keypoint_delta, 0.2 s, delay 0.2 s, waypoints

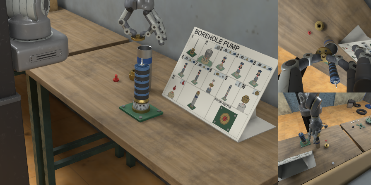R 10 572 1685, 1 100 0, 96 0 -28, 14, tips 0 -22 158, 30 95 176, 0 15 160, -30 98 175. Base. Camera 806, 1 44 90, 100 -2 0

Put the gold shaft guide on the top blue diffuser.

R511490401511500494485500502t500505497i500500500m500491496r500501500 B500500500
